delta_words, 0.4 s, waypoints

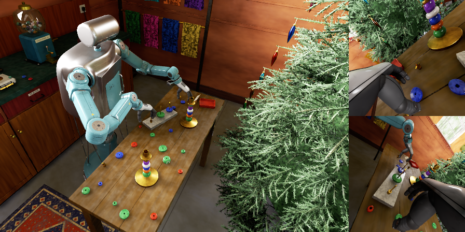R -122 893 1031, 0 100 0, 84 0 54, 66, tips 15 6 124, 24 87 125, 6 87 125. L 128 966 1369, 0 100 0, -96 0 29, 62, tips 15 -8 124, 24 -85 125, 6 -85 125. Base. Camera 1010, 4 64 77, 100 -6 0

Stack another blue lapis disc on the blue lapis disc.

R left 72 down 30 near 112 ccw 29 open 1t500500500i500500500m500500500 L right 0 tipaway 0 open 1t500500500i500500500m500500500 B500500500
